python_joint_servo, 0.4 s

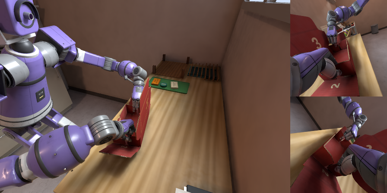R joints 85 45 -62 94 90 -58 -59, 545 -103 875, 28 5 -96, -2 100 5, 0, tips 15 41 123, 17 53 125, 7 45 63, -10 43 55. L joints 74 43 -49 88 102 -65 -48, 508 106 860, -10 -28 -96, -28 93 -24, 0, tips 13 -42 123, 17 -53 126, 6 -45 63, -10 -43 55. Torso joints 403. Base. Camera 691 -450 1372, -16 79 -59, 98 19 -2
right.servo_j([1.487, 0.779, -1.075, 1.649, 1.568, -1.017, -1.028])
right.gripper.move(0.000)
right.move_thumb(0.015, 0.041, 0.123)
right.move_index(0.017, 0.053, 0.125)
right.move_middle(0.007, 0.045, 0.063)
right.move_ring(-0.010, 0.043, 0.055)
left.servo_j([1.287, 0.757, -0.855, 1.533, 1.786, -1.127, -0.839])
left.gripper.move(0.000)
left.move_thumb(0.013, -0.042, 0.123)
left.move_index(0.017, -0.053, 0.126)
left.move_middle(0.006, -0.045, 0.063)
left.move_ring(-0.010, -0.043, 0.055)
torso.move(0.403)
base.move(0.000, 0.000, 0.000)

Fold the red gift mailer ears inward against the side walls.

right.servo_j([1.487, 0.771, -1.078, 1.634, 1.572, -1.021, -1.035])
right.move_thumb(0.023, 0.068, 0.110)
right.move_index(0.023, 0.025, 0.110)
left.servo_j([1.301, 0.729, -0.866, 1.464, 1.808, -1.173, -0.824])
left.move_thumb(0.020, -0.070, 0.109)
left.move_index(0.022, -0.022, 0.109)
left.move_ring(-0.010, -0.044, 0.056)
